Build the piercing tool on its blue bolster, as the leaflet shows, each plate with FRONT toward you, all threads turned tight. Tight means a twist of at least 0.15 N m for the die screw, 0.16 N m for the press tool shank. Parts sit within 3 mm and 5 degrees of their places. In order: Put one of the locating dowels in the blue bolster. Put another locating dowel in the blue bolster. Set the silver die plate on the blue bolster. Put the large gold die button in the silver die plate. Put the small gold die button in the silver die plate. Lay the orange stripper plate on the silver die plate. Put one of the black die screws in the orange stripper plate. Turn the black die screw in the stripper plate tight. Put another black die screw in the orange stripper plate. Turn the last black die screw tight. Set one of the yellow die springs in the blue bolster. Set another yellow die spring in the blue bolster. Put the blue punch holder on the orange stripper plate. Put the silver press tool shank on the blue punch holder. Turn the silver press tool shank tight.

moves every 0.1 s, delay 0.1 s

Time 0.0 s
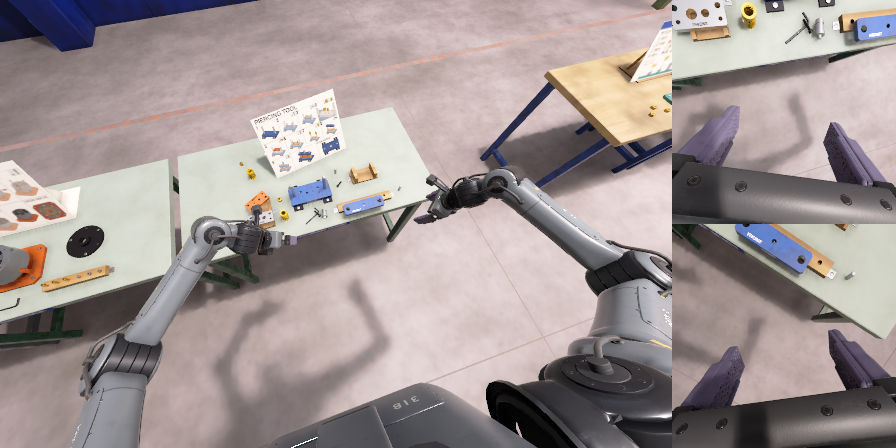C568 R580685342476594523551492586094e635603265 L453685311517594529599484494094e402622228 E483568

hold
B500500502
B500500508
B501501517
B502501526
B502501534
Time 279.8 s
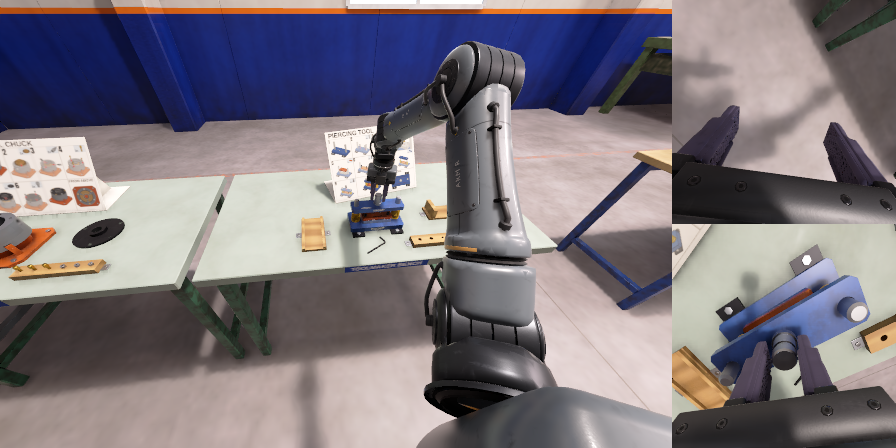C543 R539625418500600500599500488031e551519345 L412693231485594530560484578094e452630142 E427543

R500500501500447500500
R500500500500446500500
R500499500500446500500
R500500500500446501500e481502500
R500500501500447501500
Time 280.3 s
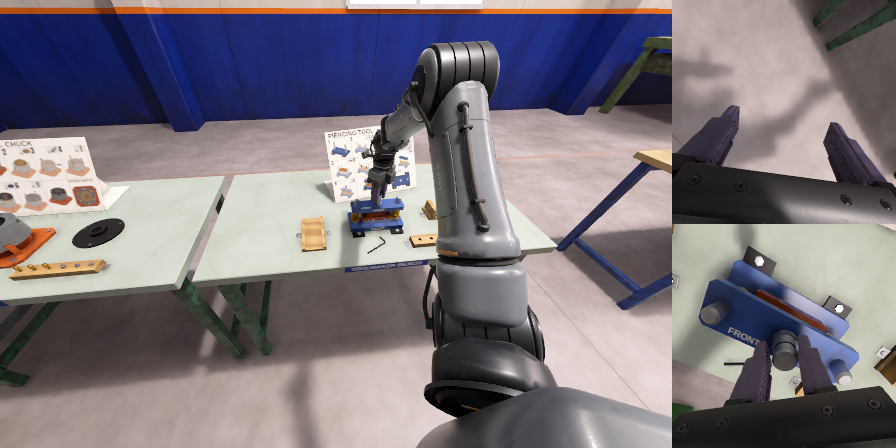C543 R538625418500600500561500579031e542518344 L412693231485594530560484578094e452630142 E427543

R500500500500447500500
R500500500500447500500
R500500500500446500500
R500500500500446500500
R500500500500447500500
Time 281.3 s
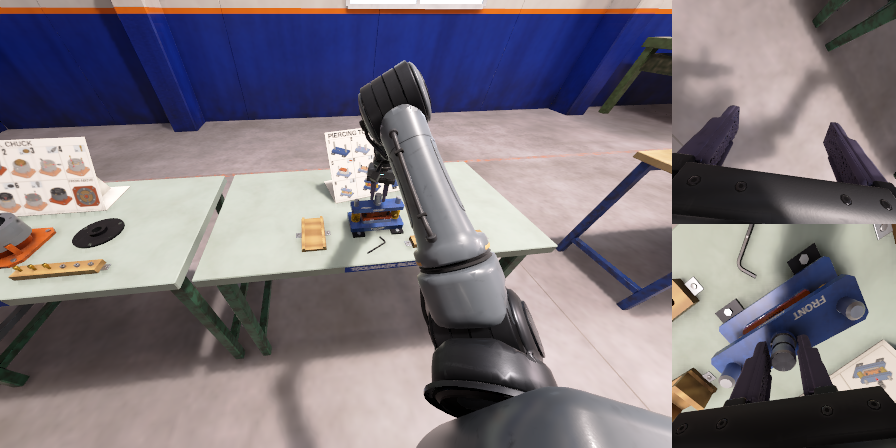C543 R538625419500600500400500505031e522528347 L412692231485594530560484578094e452630142 E427543

R501501500500451500500
R500501500500470500500
R500501500500490500500
hold
R500500500500500500469
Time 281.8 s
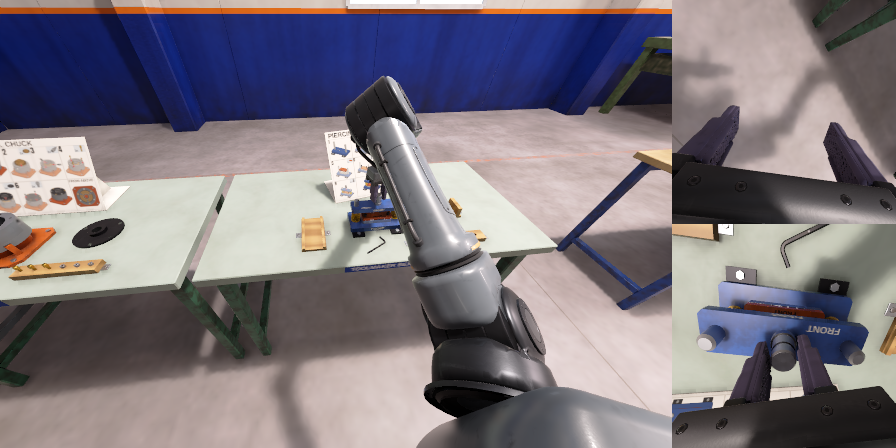C543 R538625419500600500409500458031e519531348 L412692231485594530560484578094e452630142 E427543

hold
hold
hold
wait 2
R500500500500504500500
R500500500500523500500
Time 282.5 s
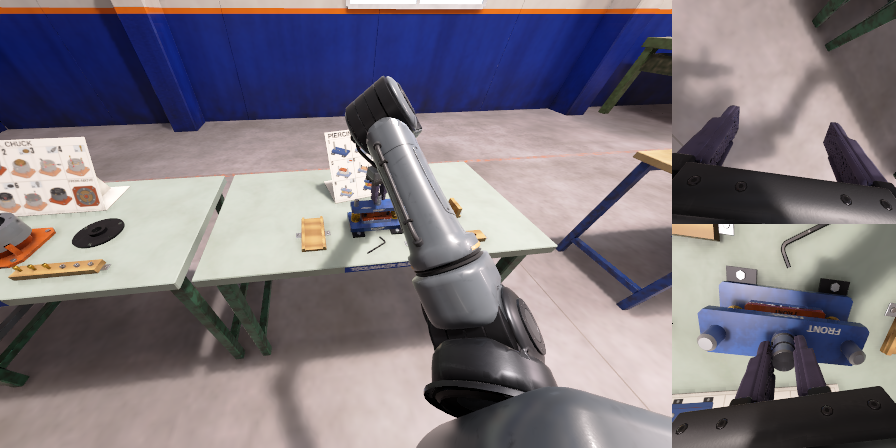C543 R539625419500600500409500458024e519531348 L412693231485594530560484578094e452630142 E427543

R500500500500543500500
R499500500500552500500
R499500500500554500500
R499500500500554500500e512490497
R500500500500554500500
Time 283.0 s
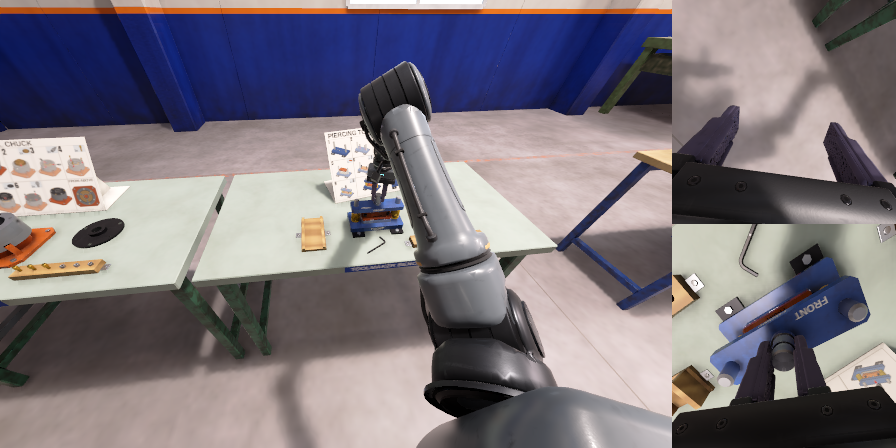C543 R539625419500600500405500532024e524526346 L412693231485594530560484578094e452630142 E427543

R499500500500554500500
R499500500500554500500
R499500500500553501500
R499500500500554501500
R499500500500554500500
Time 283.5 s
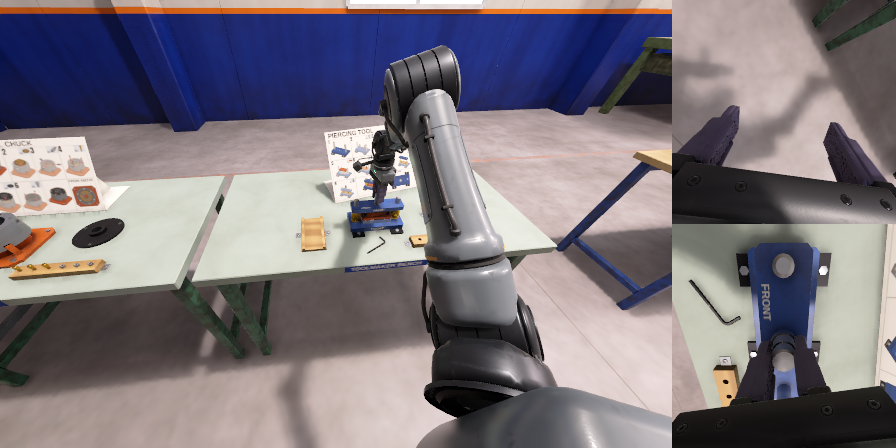C543 R539625419500600500480500598024e532521345 L412693231485594530560484578094e452630142 E427543

R499500500500554500500
R499500500500554500500
R499500500501553500500
R499500500501554500500e515499500
R499500500500554500500
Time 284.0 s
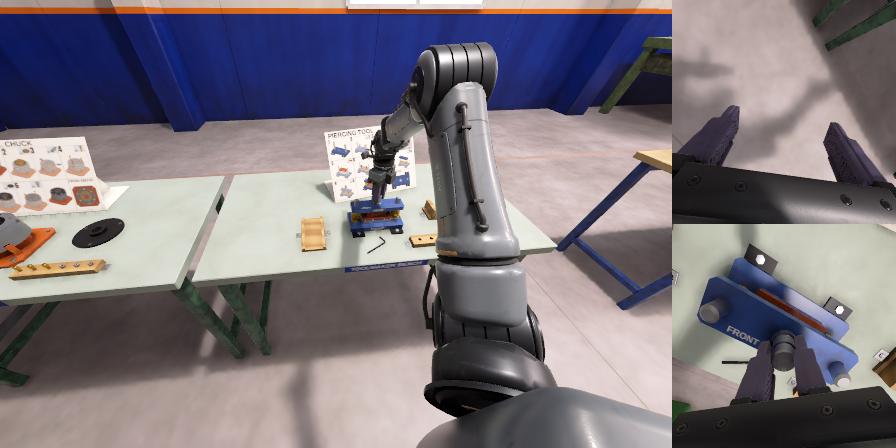C543 R539626418500600500581500559024e544519344 L412693231485594530560484578094e452630142 E427543

R499500501500554500500
R499500500501554500500
R499500500501554500500
R499500501500554500500
R500500501500553500500e513506503
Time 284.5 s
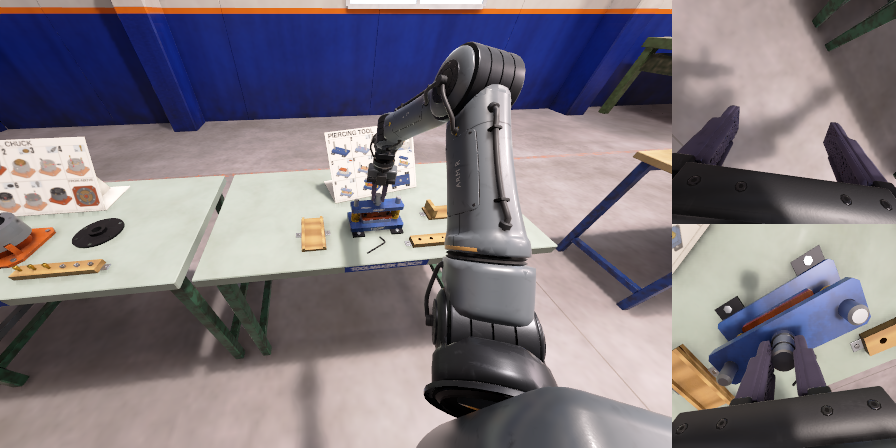C543 R539626418500600500595500470024e552520346 L412692231485594530560484578094e452630142 E427543

R500500500501553500500
R500500500500554500500
R499500500500554500500
R499500500500554500500
R500500500500554500500
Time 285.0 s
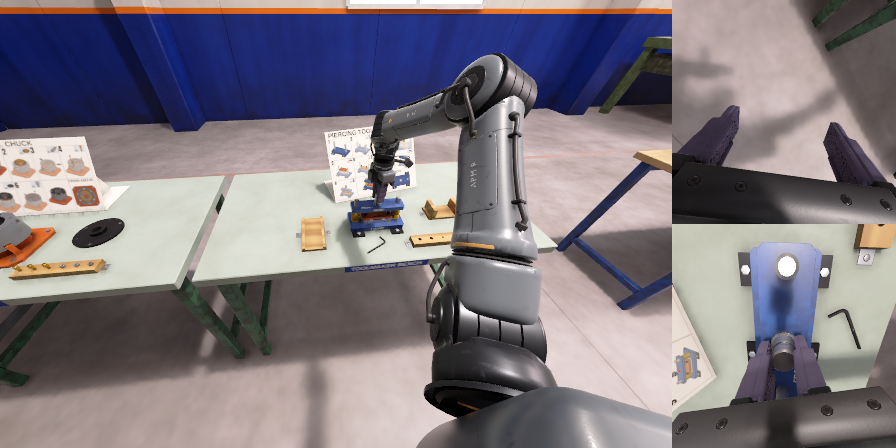C543 R539626418500600500523500403024e560524348 L412692231485594530560484578094e452630142 E427543

R500500500500554500500e512511505
R500500500500553500500
R500500500500553500500
R500500500500554500500
R500499500500554500500
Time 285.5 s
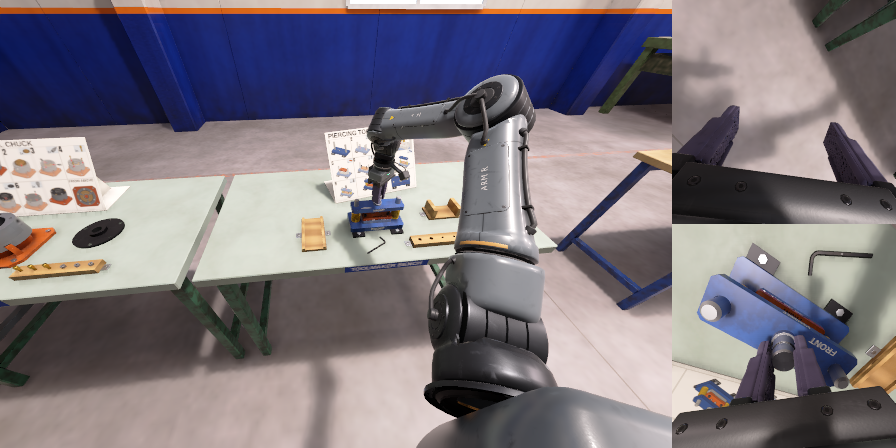C543 R539626419500600500421500438024e569534352 L412693231485594530560484578094e452630142 E427543

R500499500500554500500e508512504
R499499500500554500500
R500499500500550500500
R500499500500531500500
hold
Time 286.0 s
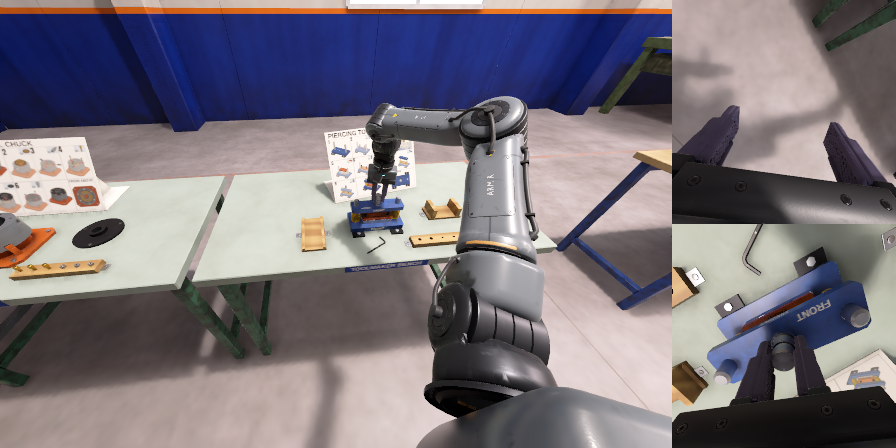C543 R539626419500600500403500524024e572540354 L412693231485594530560484578094e452630142 E427543

hold
hold
R499499500500500500510
R499499500500500500507
hold
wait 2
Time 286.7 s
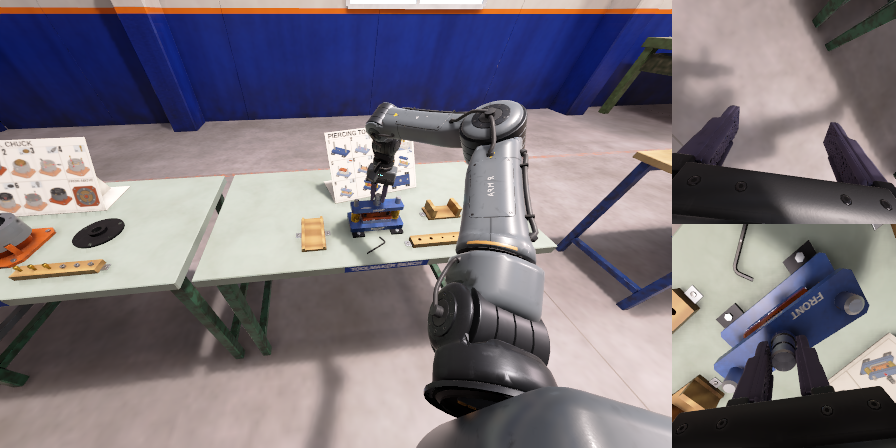C543 R538626419500600500406500533034e572541354 L412693231485594530560484578094e452630142 E427543

R501501500
R501501500500489500500
R500500500500468500500
R500500500500454500500e493486495
R500500500500451500500
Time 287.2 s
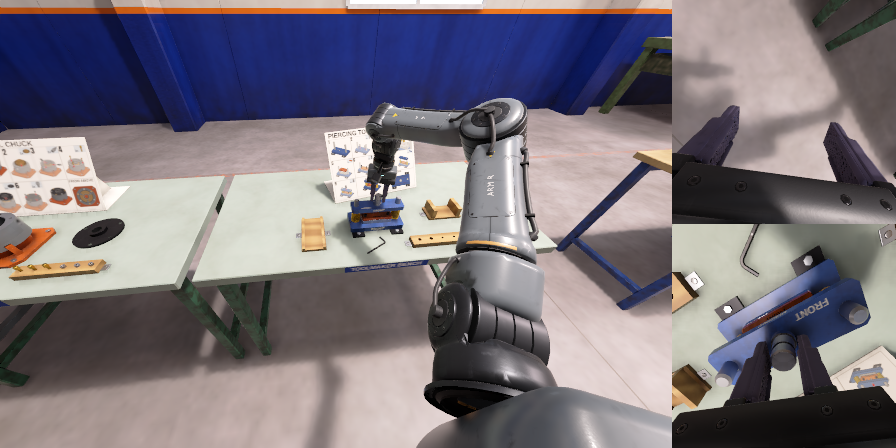C543 R539626419500600500401500511031e572539354 L412693231485594530560484578094e452630142 E427543

R500499500500451500500
R500500500500450500500
R500500500500450500500
R500500500500450500500e490485494
R500500500500451500500
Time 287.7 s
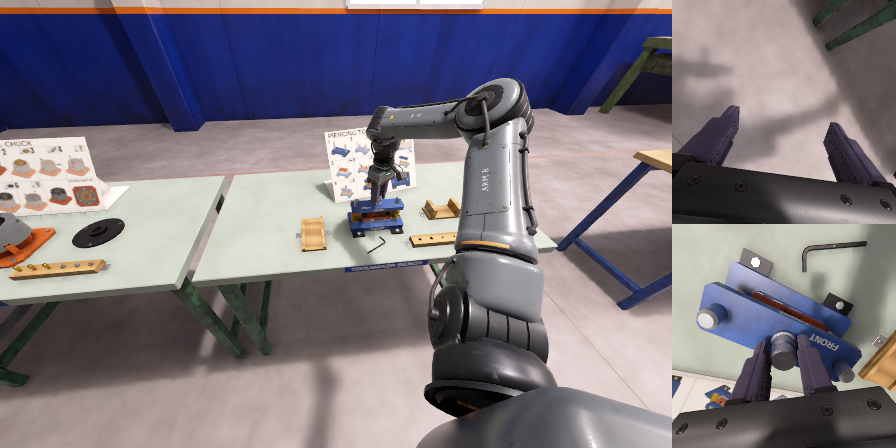C543 R539626419500600500434500425031e567532351 L412692231485594530560484578094e452630142 E427543

R500500500500451500500
R500500500500450501500
R500500500500450501500e487488494
R500500500500451500500
R500499500501451500500
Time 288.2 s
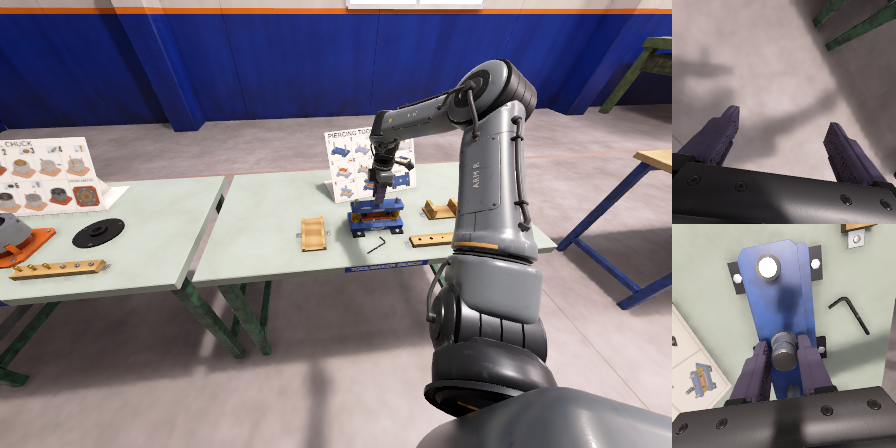C543 R538626419500600500524500403031e560525348 L412693231485594530560484578094e452630142 E427543

R500499500500451500500
R500500500500450500500
R500500500500450500500
R500500500500450500500
R500500500500451500500
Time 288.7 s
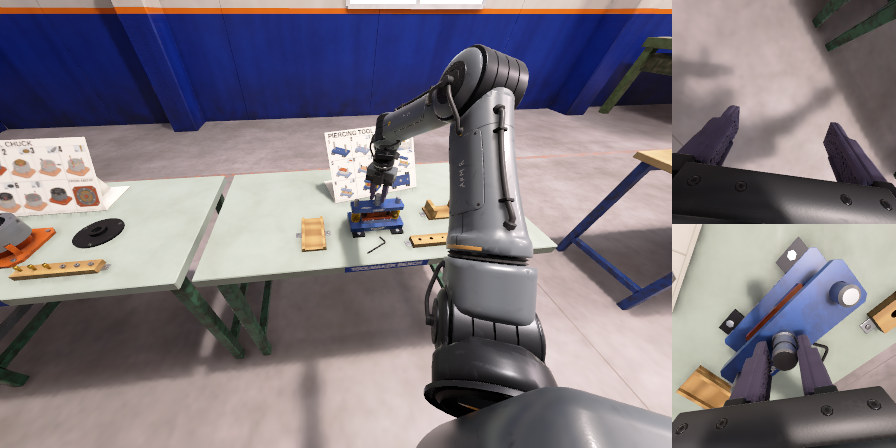C543 R538626418500600500593500463031e552520346 L412693231485594530560484578094e452630142 E427543

R500500500500451501500
R500500500500451501500e483497498
R501500500500451500500
R500500500500450500500
R500500500500450500500
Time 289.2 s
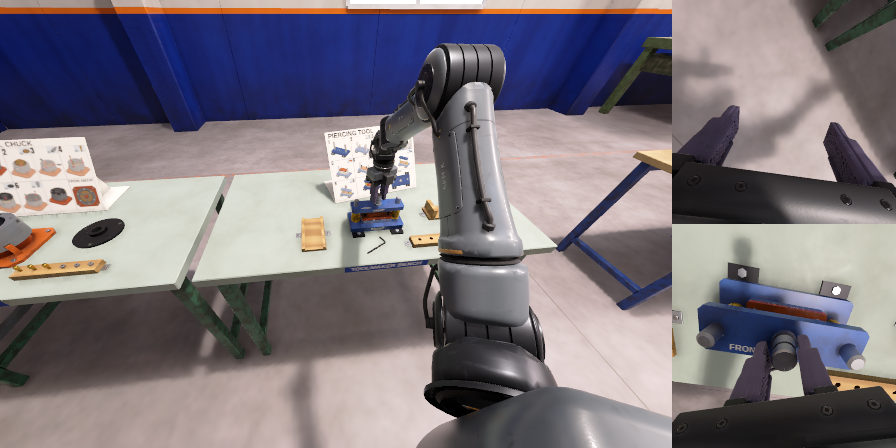C543 R539626418500600500578500563031e541519345 L412693231485594530560484578094e452630142 E427543

R500500500500462500500
R500500500500483501500
R500500500500496501500
hold
R500500500500501500469
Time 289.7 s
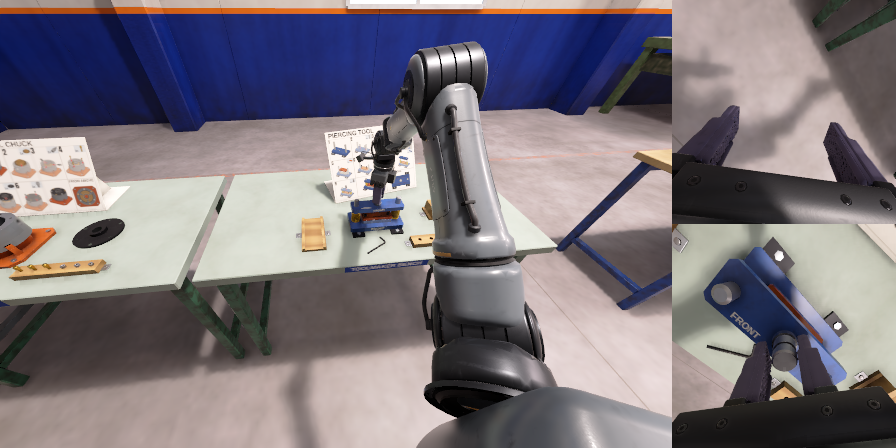C543 R539626418500600500543500590031e539519344 L412693231485594530560484578094e452630142 E427543

hold
hold
hold
hold
hold
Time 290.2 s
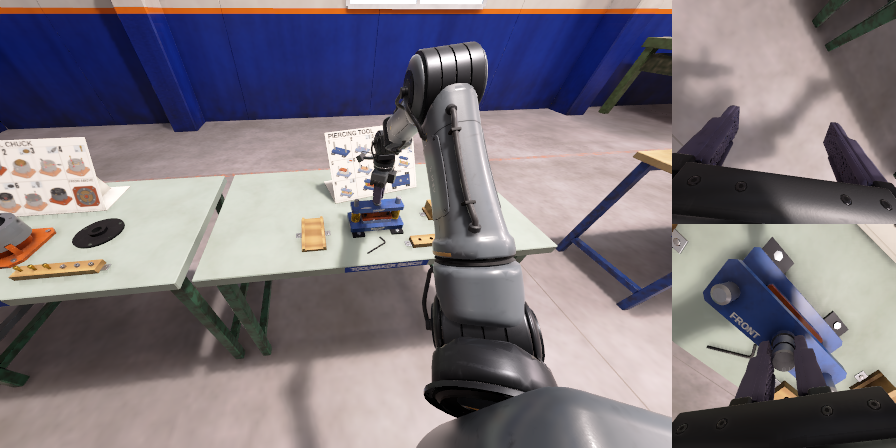C543 R539626419500600500544500590025e539519344 L412693231485594530560484578094e452630142 E427543

R500501500500512500500
R500501500500533500500
R500501500500548500500
R500501500500553500500
R500501500500553500500
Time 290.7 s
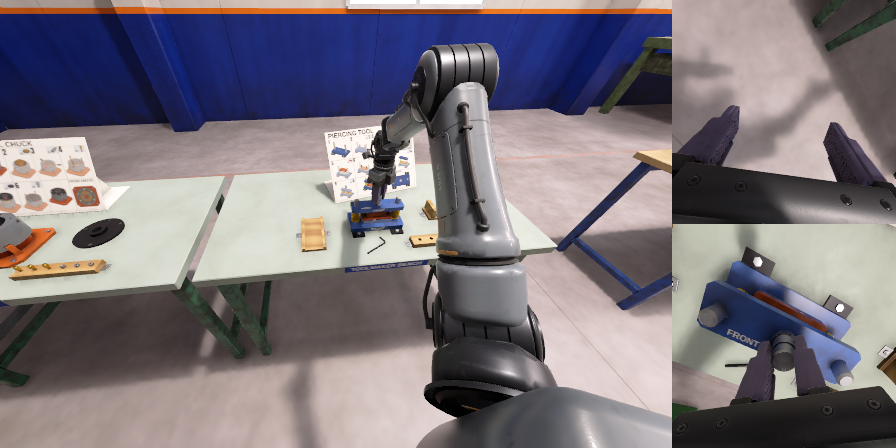C543 R539626419500600500584500555024e545519345 L412693231485594530560484578094e452630142 E427543

R500501500500552500500
R500501500500552500500
R500501500500553500500e513504502
R499501500500553500500
R499500500500553500500
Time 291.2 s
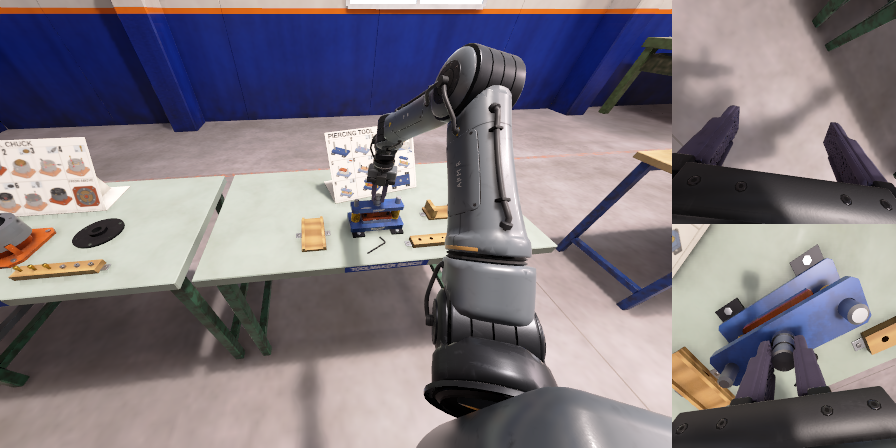C543 R539626419500600500591500458024e554521346 L412693231485594530560484578094e452630142 E427543

R499500500500552500500
R499500500500552500500
R499500500500552500500
R499500500500553500500
R499500500500553500500
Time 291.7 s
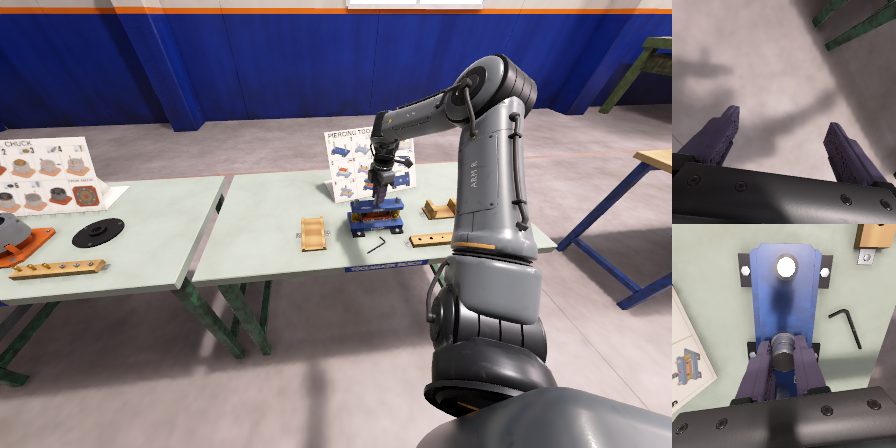C543 R539626419500600500523500403024e561525348 L412692231485594530560484578094e452630142 E427543

R499500500500552501500e512512505
R499500500500552501500
R499500500500553501500
R499500500500553501500
R499500501500552500500e509513505
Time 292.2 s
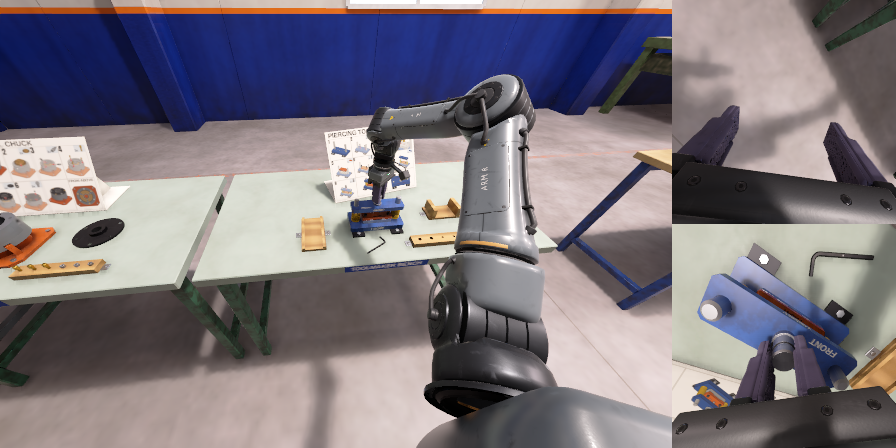C543 R539626418500600500429500429024e567532351 L412692231485594530560484578094e452630142 E427543

R499500500500541500500
R499500500500520500500
hold
hold
R500500500500501500510
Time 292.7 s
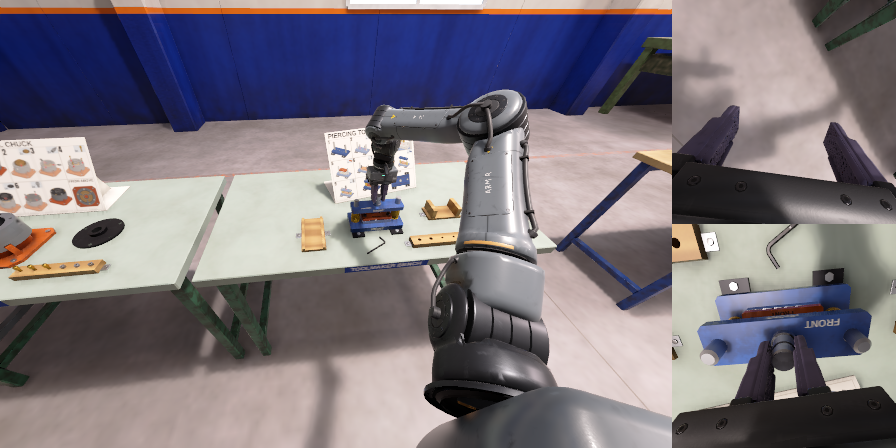C543 R539626419500600500402500478024e570537353 L412693231485594530560484578094e452630142 E427543

R500500500500501500509
hold
hold
R500498500500500500525
R500487499501500500500
R500476495502500500500
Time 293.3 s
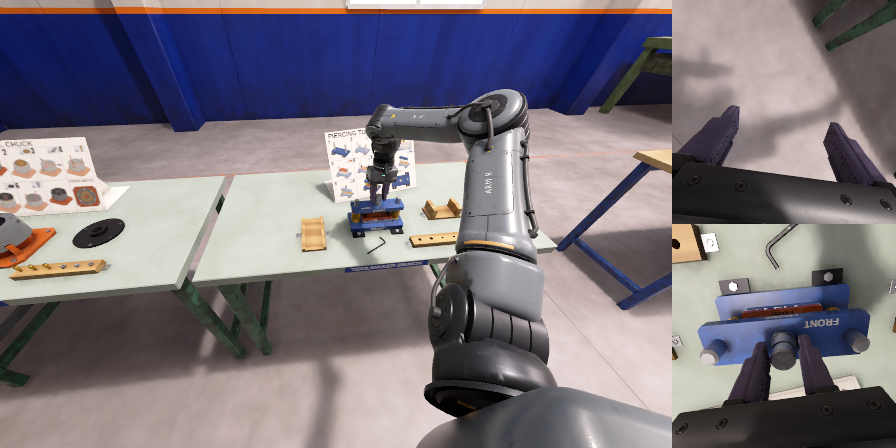C543 R539625418500600500402500479033e570537353 L412693231485594530560484578094e452630142 E427543

R502476480505500500500e522478478
R505483464508500500500e539476467
R507487455510500501500e546481462
R506489454510500501500e544489462
R505490456510500501500e544503467
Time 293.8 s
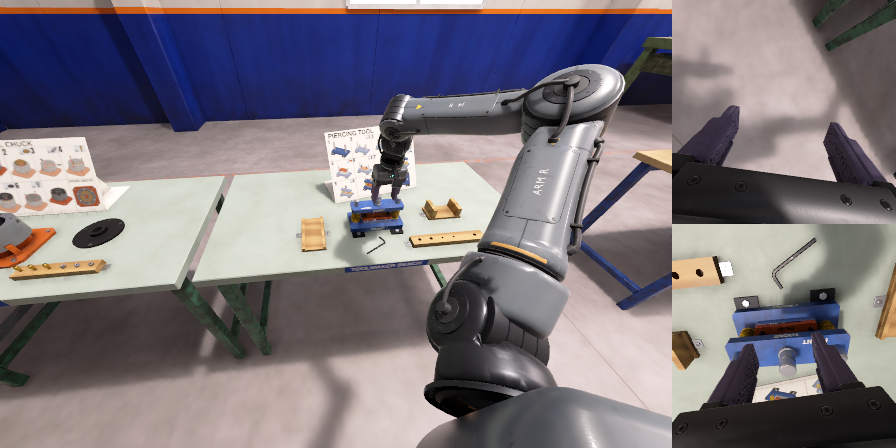C543 R541615402500599514402502479059e585526340 L412693231485594530560484578094e452630142 E427543

R505490461509500500500e539511474
R503493475505500500500
R501497490502500500500
hold
R499500500
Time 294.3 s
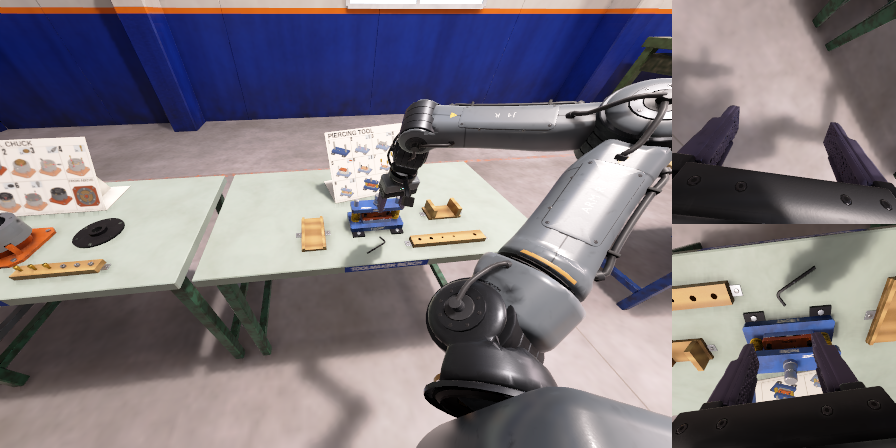C543 R543611388499597526402504480059e601528327 L412693231485594530560484578094e452630142 E427543

hold
hold
hold
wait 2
R500501500
hold
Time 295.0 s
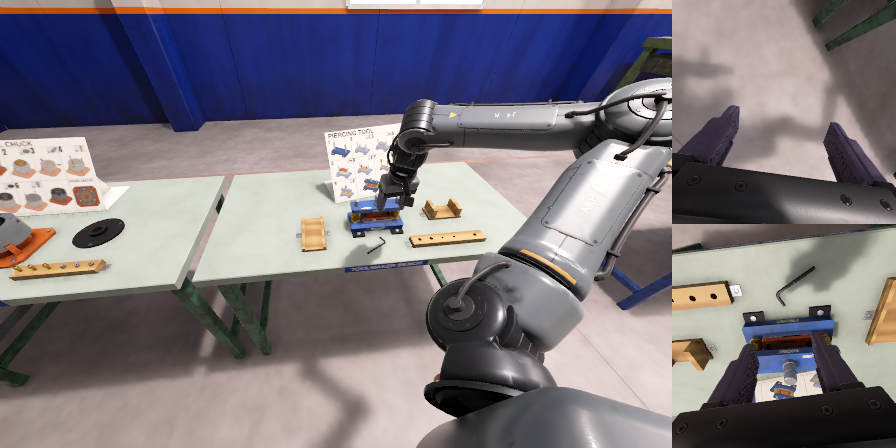C543 R542611388499597525402504480059e601528327 L412693231485594530560484578094e452630142 E427543

hold
hold
hold
hold
hold
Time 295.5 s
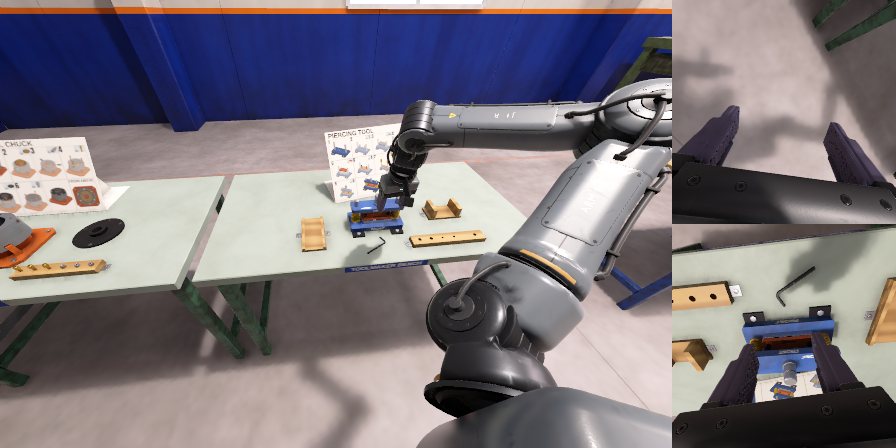C543 R542611388499597525402504480059e601528327 L412693231485594530560484578094e452630142 E427543

hold
hold
hold
hold
hold
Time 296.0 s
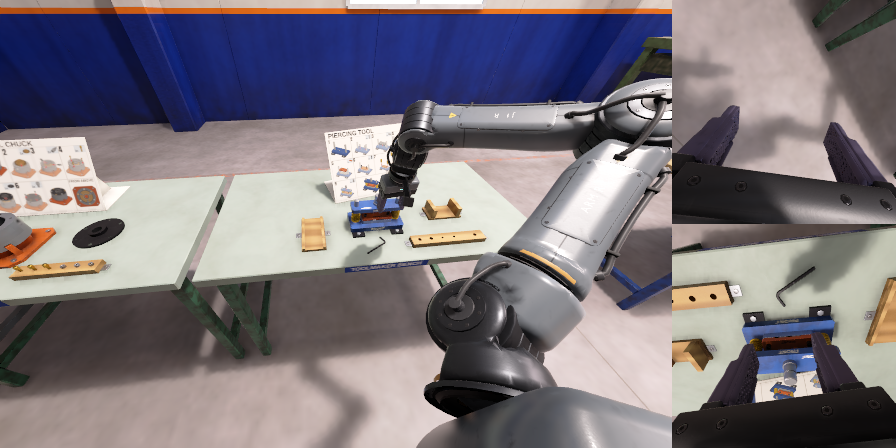C543 R542611388499597525402504480059e601528327 L412693231485594530560484578094e452630142 E427543

done
